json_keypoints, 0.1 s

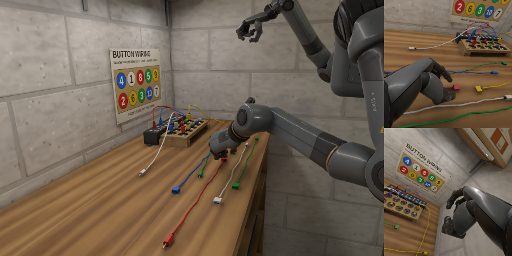R 511 -345 1268, 27 0 -96, 96 1 27, 8, tips 17 29 108, 25 64 109, 6 44 75, -13 40 67. L 419 73 910, 10 -66 -74, -94 -32 16, 13, tips 17 -26 124, 25 -66 125, 6 -44 75, -13 -40 67. Base. Camera 73 851 1226, 50 -82 -27, -86 -52 -2
{"right": {"points": [479.0, -344.9, 1383.5, 497.5, -344.7, 1264.1, 524.6, -344.4, 1271.6], "thumb": [17.0, 29.1, 107.5], "index": [25.5, 63.8, 108.7], "middle": [5.6, 43.6, 75.0], "ring": [-13.1, 40.3, 66.6]}, "left": {"points": [407.1, 152.5, 998.8, 403.6, 67.8, 912.4, 434.3, 78.2, 907.2], "thumb": [17.2, -25.9, 123.9], "index": [25.3, -66.3, 125.0], "middle": [5.6, -44.2, 74.6], "ring": [-13.1, -40.4, 66.8]}, "base": [0.0, 0.0, 0.000]}

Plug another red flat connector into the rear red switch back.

{"right": {"points": [479.1, -345.0, 1383.4, 497.4, -344.8, 1263.9, 525.1, -344.6, 1271.6], "thumb": [17.5, 28.4, 107.8], "index": [25.4, 63.8, 108.8], "middle": [5.6, 44.0, 75.4], "ring": [-13.3, 40.2, 66.7]}, "left": {"points": [406.2, 154.1, 995.8, 402.5, 69.4, 909.3, 433.5, 80.0, 904.0], "thumb": [17.1, -25.9, 123.9], "index": [25.1, -66.3, 125.0], "middle": [5.6, -44.4, 74.0], "ring": [-13.3, -40.4, 66.3]}}
